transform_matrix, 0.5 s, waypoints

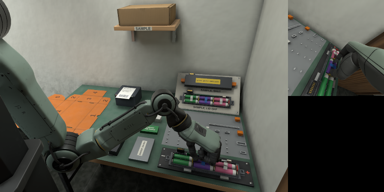R 77 -529 51, -2 -6 -100, -45 -89 7, 17, tips 19 29 148, 21 78 150, 8 53 88, -14 48 79. Base. Camera -344 -315 578, 86 -4 -51, -9 -99 -6
matrix: 0.894 -0.448 -0.023 0.077 -0.449 -0.891 -0.064 -0.529 0.009 0.067 -0.998 0.051; gripper: 0.017; thumb: 0.019 0.029 0.148; index: 0.021 0.078 0.150; middle: 0.008 0.053 0.088; ring: -0.014 0.048 0.079
base: 0.000 0.000 0.000

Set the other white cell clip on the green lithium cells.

matrix: 0.900 -0.436 -0.023 0.219 -0.437 -0.898 -0.053 -0.599 0.002 0.058 -0.998 0.069; gripper: 0.012; thumb: 0.020 0.035 0.148; middle: 0.008 0.053 0.090; ring: -0.014 0.049 0.079
